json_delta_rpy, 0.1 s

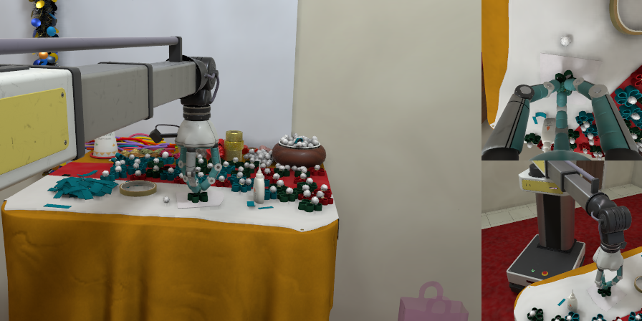R 719 522 810, 1 0 -100, 80 60 0, 11, tips 0 -12 146, 12 6 146, -12 7 146. Camera 112 -353 1142, 62 74 -25, 77 -64 2

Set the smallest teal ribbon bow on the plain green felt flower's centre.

{"arm": {"position": {"x": 0.0, "y": 0.1, "z": 1.6}, "grip": 0.00}}
